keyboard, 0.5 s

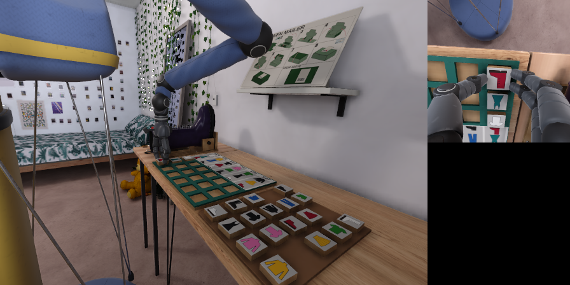R -236 301 899, 1 100 0, -54 0 84, 44, tips 0 -34 176, 15 33 178, -15 33 178. Camera 1083, 1 23 97, 100 -4 0

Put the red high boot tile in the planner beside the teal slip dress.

> f5 s1 x15
